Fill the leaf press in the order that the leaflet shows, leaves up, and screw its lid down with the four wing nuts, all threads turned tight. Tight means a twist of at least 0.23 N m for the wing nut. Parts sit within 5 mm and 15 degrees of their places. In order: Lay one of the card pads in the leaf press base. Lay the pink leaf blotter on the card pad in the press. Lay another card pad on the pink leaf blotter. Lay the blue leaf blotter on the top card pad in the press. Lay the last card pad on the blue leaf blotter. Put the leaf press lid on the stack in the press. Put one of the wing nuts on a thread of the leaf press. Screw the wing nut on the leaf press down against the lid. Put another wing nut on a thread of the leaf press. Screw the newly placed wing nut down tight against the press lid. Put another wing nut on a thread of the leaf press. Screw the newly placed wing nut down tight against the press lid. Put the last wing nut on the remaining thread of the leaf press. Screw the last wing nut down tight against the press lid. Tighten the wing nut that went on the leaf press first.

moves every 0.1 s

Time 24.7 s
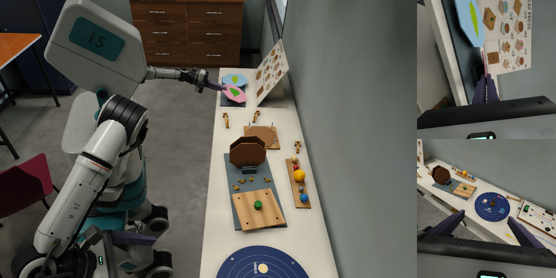C541 R474662330569566530538502407128e458587371 L529726619594533492533405497004e415674576

hold
L500495500
L500486499
L500478499
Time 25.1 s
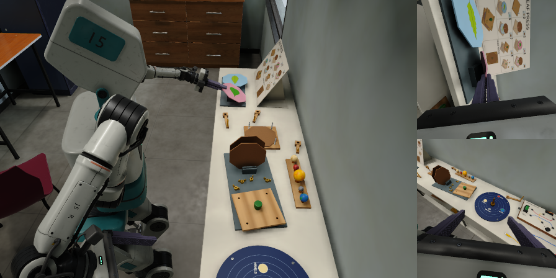C541 R474662330569566530538502407128e458587371 L529723619594533492532405497004e414673577

L500474499
L503472491
L507470479500500501500
L509470470500500502500
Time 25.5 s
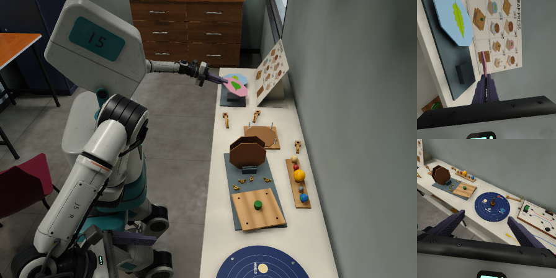C541 R474662330569566530538502407128e458587371 L530711614594533493533406497004e408666578

L511470465500500502500
L512472462500500502500
L513475459500500503500
L513478458
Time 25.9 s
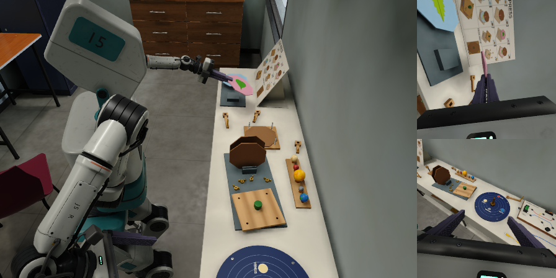C541 R474662330569566530538502407128e458587371 L535700600593536493536407497004e403660578

L513481458499500502500
L514486457499500503500
L515490455500500503500
L515495453500499503500
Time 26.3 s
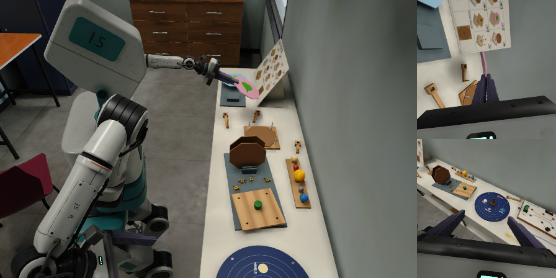C541 R474662330569566530538502407128e458587371 L542692578591541493540409497004e405660578

L515500453500499503500
L515504454500499503500
L514509455500499503500
L514515455500499503500e528508497
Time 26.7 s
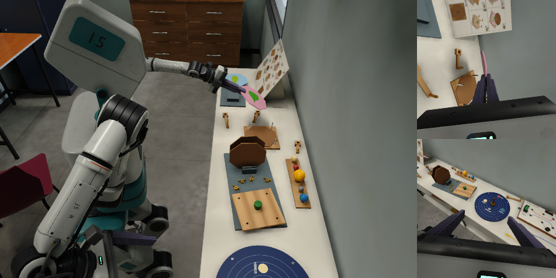C541 R474662330569566530538502407128e458587371 L548693558589545495545411497004e415663578

L514519456500499502500
L513522458500499502500
L512526460500499503500
L511525464500499503500
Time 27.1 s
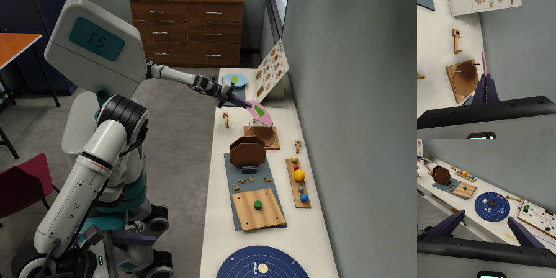C541 R474662330569566530538502407128e458587371 L554703539587549496548413498004e428669575

L509520472
L505513483e515507493
L502507493
hold
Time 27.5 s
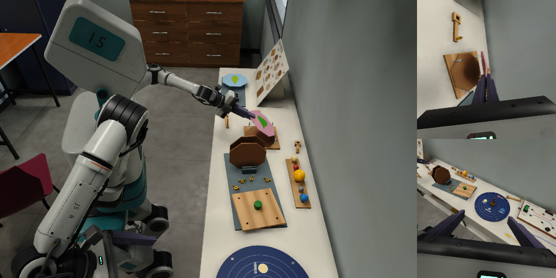C541 R474662330569566530538502407128e458587371 L557709530587550497549413498004e434673572

L500501500500500501500
L500500500
hold
hold
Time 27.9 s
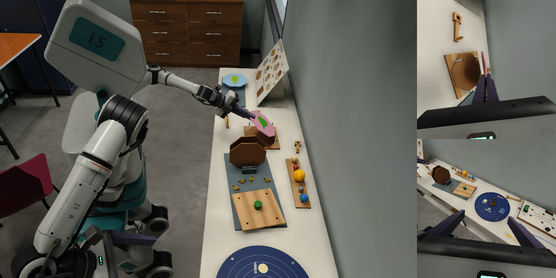C541 R474662330569566530538502407128e458587371 L557709530586550497550414498004e435673572

L502507500
L505515499
L506519499500499500500
L505518500
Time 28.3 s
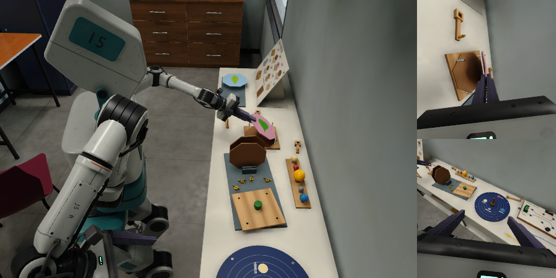C541 R474662330569566530538502407128e458587371 L558714530586550497550414498004e436676571

L504517500
L504514500
L502508500
hold
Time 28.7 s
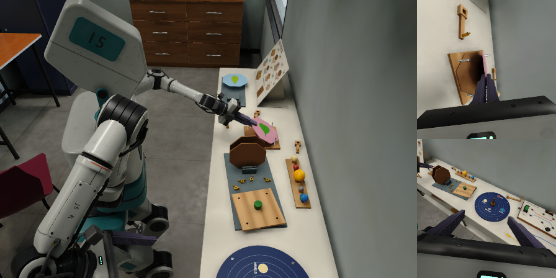C541 R474662330569566530538502407128e458587371 L560720530586550498550414499004e437679570

hold
hold
L501500500500500500540
L501500500500500500540
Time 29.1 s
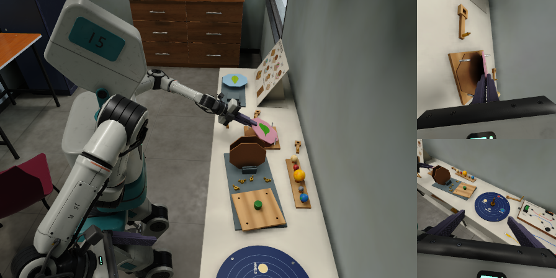C541 R474662330569566530538502407128e458587371 L560721530586550498550414499004e437679570

L500500500500500500540
L500500500500500500540
L500500500500500500540
L500500500500500500540
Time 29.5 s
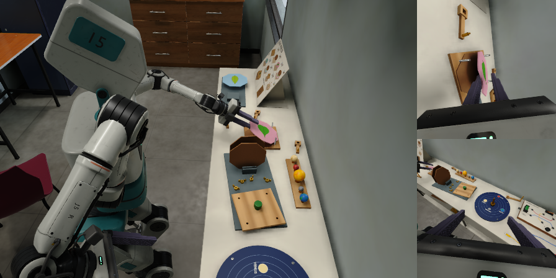C541 R474662330569566530538502407128e458587371 L560720530586550498550414499039e437679570

L500500500500500500540
L500500500500500500540
L500500500500500500540
L500500500500500500540
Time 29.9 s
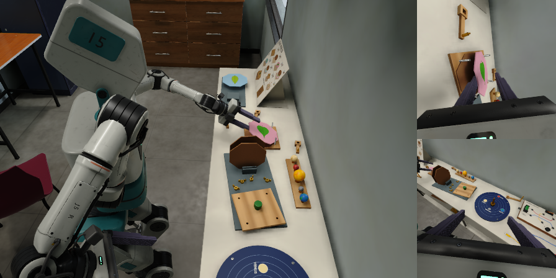C541 R474662330569566530538502407128e458587371 L560720530586550498550414499062e437679570

L500500500500500500540
L500500500500500500540
L500500500500500500540
L500500500500500500536
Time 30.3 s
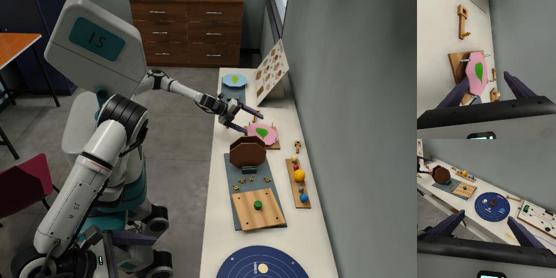C541 R474662330569566530538502407128e458587371 L560720530586550498550414499113e437679570

hold
hold
L497500500
L491500500
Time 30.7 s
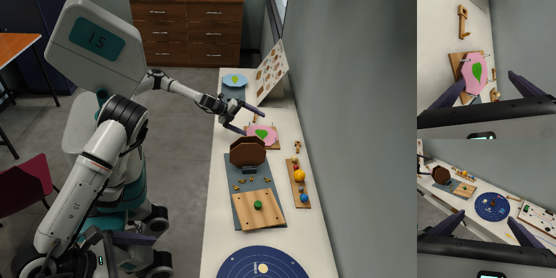C541 R474662330569566530538502407128e458587371 L559720530586550498550414499127e437679570

L488496500e491495505
L488489501e491490506
L490483501e492489506
L491481501e493490505
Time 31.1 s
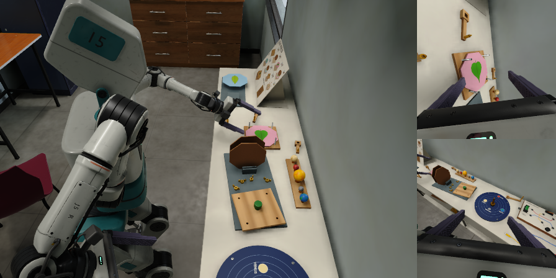C541 R474662330569566530538502407128e458586371 L554716530586550498550414499127e433676572

L494484500
L498492500
L500498500
hold
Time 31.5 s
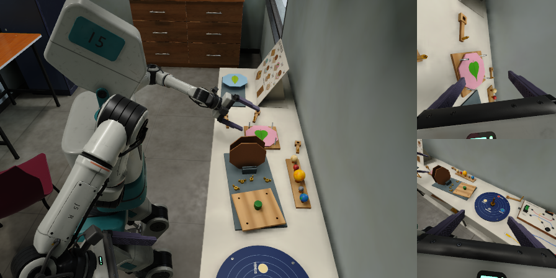C541 R474662330569566530538502407128e458586371 L553712530586550498550414499127e432674573

hold
L499496493506504503460
L497491484513508507460
L494485474520514512460
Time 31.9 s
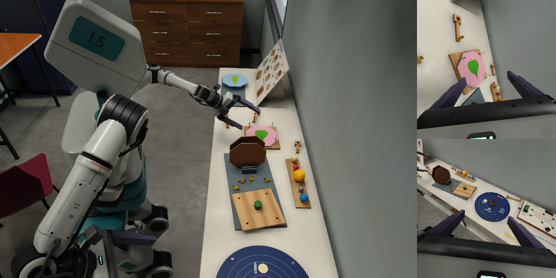C541 R474662330569566530538502407128e458586371 L552709526582557498556419483111e435672572

L492482468526519517460
L491481463528523519460
L491482461528527520460e546467476
Re500502502 L490483460526530521460e545466470
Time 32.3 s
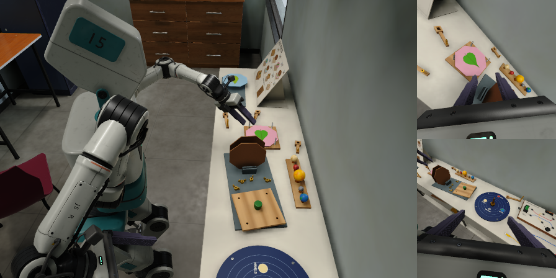C541 R474662330569566530538502407128e458587371 L548701509562579499558454433043e452661565

L489484460524532522472
L488486459521534522500
L489488461518534521500
L491491469513528517500
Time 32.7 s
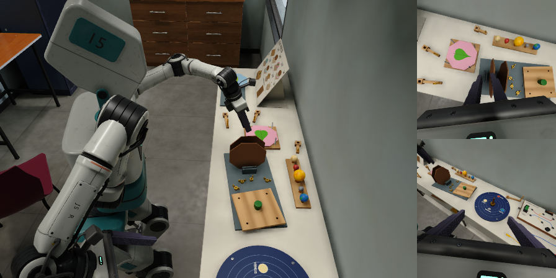C541 R474662330569566530538502407128e458587371 L543695492533594502524494403026e470648548

L493495478508520512500
L496498488504511506500
L499499496501504502500
hold
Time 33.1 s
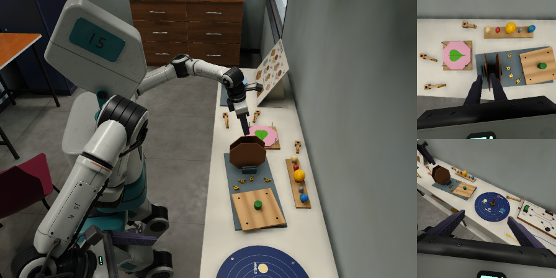C541 R474662330569566530538502407128e458587371 L542694488525597503510500400026e475645539

hold
hold
L503509500
L505517500
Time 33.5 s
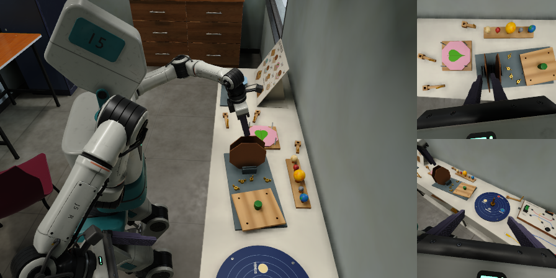C541 R474662330569566530538502407128e458587371 L542697488525597503510500400026e475646540

L506521501
L506520501
L505519500
L505517500
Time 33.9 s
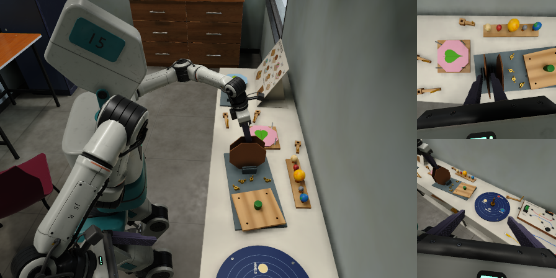C541 R474662330569566530538502407128e458587371 L544704488525597503510500401026e476651539

L503511500
hold
L500500500
hold
hold
L500500500500500500474
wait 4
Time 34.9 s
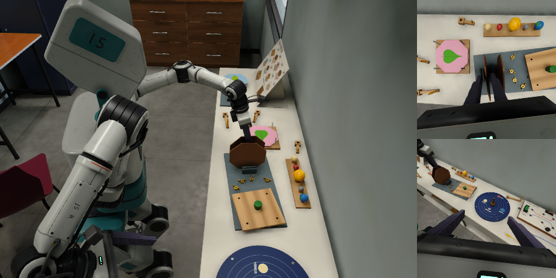C541 R474662330569566530538502407128e458587371 L545707488526597503510500401026e476652539

hold
hold
hold
L500495500
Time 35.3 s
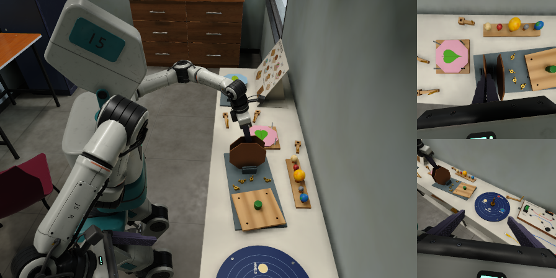C541 R474662330569566530538502407128e458587371 L545707488526597503510500401003e476652539

L500486500
L500478500
L500473501500501499500
L502473508501510496500
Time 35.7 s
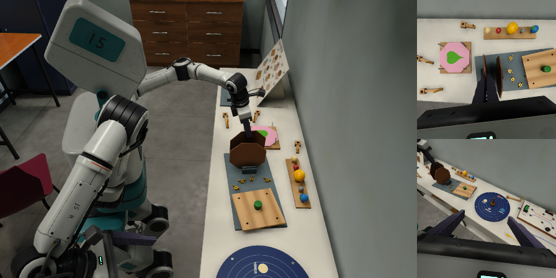C541 R474662330569566530538502407128e458587371 L545698488526596502509500400003e476648539

L505477519503523490500
L508484529506535485500
L511490535510541481500
L511497537513543478500
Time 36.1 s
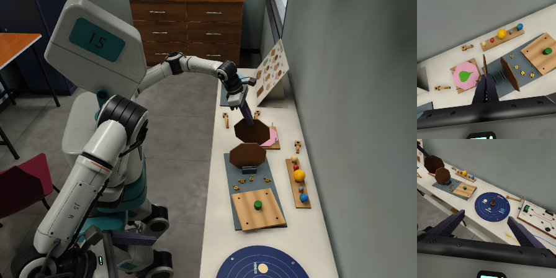C541 R474662330569566530538502407128e458587371 L549691499546589494464513408003e465649553

L510505537516542476500
L510512537519540475500
L510519536522537474500e453519529
L510526535523534473500
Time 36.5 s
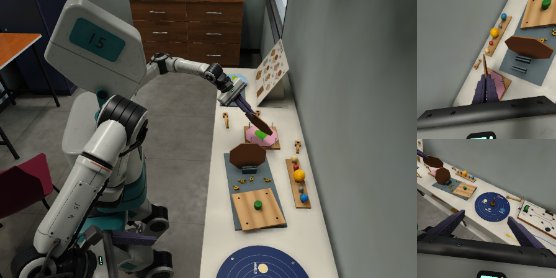C541 R474662330569566530538502407128e458587371 L553696516569570482432554451003e445658570

L508530533523530474500
L506529528521523477500
L505522521516516482500
L504514513510510488500
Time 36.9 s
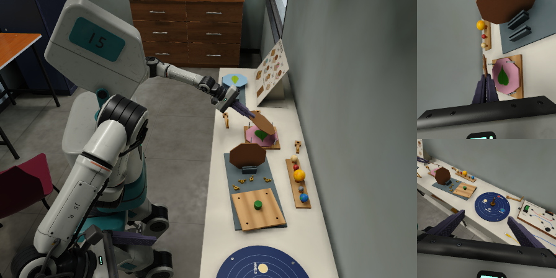C541 R474662330569566530538502407128e458587371 L556707527581553473444582493003e432665575

L502506506505505495500
L501502501502501499500
hold
hold
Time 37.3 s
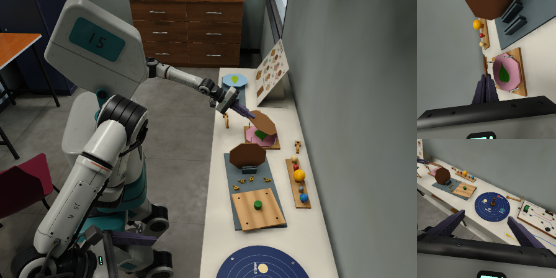C541 R474662330569566530538502407128e458587371 L557710530583548472450587502003e431666575

hold
L502506499
L504513498
L505516499
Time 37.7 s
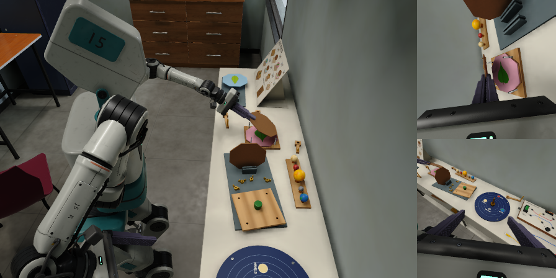C541 R474662330569566530538502407128e458587371 L557712529583548472450587502003e432667574

L505515500
L504514499
L504513500
hold
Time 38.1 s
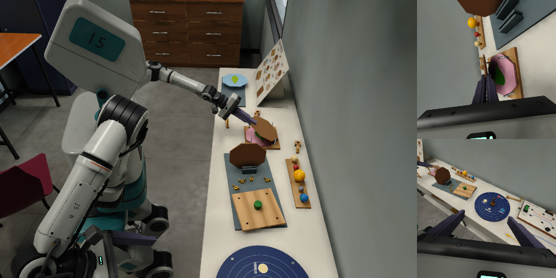C541 R474662330569566530538502407128e458587371 L560719529583548472450587502003e435669573

L500502500
hold
L500500500
L500500500500500500540
L500500500500500500540
L500500500500500500540
L500500500500500500540
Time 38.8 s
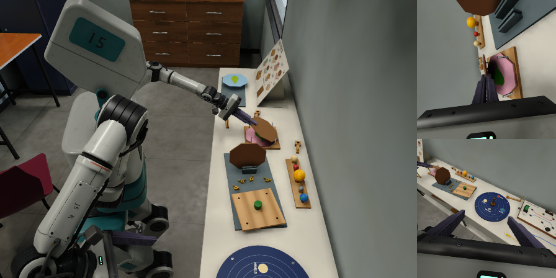C541 R474662330569566530538502407128e458587371 L560719529583548472450587502008e435670573

L500500500500500500540
L500500500500500500540
L500500500500500500540
L500500500500500500540
